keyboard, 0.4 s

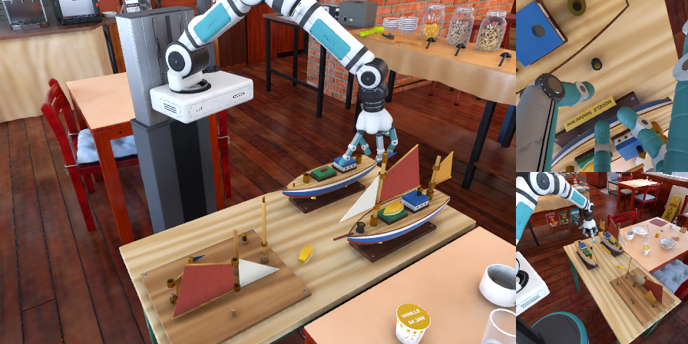R 347 553 1016, 17 99 0, 61 -10 -79, 36, tips 0 -27 147, 110 -36 132, 15 21 147, -15 21 147, -109 -35 133. Base. Camera 713, -1 51 86, 100 2 0

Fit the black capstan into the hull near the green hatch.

> d9 f37 s1 i6 e3 j6
